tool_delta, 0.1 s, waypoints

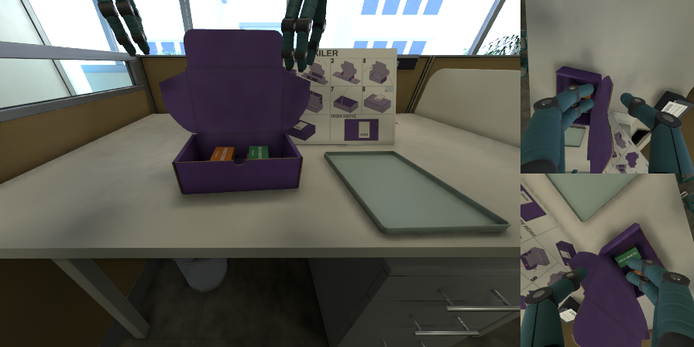R 79 -9 381, -2 99 14, -51 11 -85, 57, tips 0 -38 145, 12 36 146, -12 36 146. L -226 -33 405, 8 99 13, -30 -10 95, 38, tips 0 28 145, 12 -27 147, -12 -27 146. Base. Head 0 32. Camera 223, 0 53 85, 100 0 0

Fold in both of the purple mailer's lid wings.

R483440488500501454501t500500500i500501500m500500500 L470518522499511512501t500500500m500499500 B501499500 E497500
